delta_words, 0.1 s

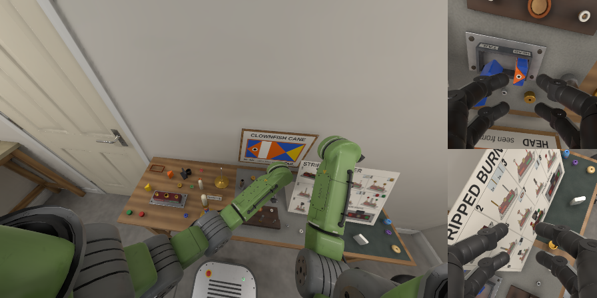R 434 529 302, 49 86 14, 28 -1 -96, 28, tips 18 -23 147, 18 22 146, -18 23 146, -18 -23 146. L 205 717 372, 0 96 29, -100 1 -4, 29, tips 18 22 147, 18 -22 147, -18 -22 146, -18 23 146. Base. Camera 830, 0 75 67, 100 0 0

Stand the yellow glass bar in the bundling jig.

R right 0 open 1t500499500i500500500m500500500r500500500 L left 30 up 42 away 3 tipaway 2 ccw 14 tipright 2i500500500m500500500r500500500 B500500500
